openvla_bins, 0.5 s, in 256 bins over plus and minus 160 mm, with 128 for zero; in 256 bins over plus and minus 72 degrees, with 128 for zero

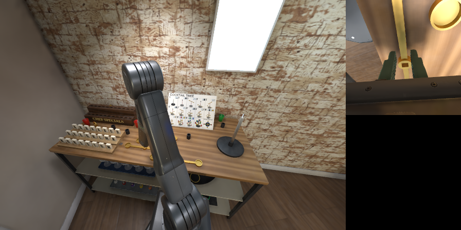R -33 273 764, 31 80 51, 16 -57 81, 24. Base. Head 9 36. Camera 1487, 0 -81 -58

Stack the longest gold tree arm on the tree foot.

128 141 137 128 127 127 56 128 128 128 128 128
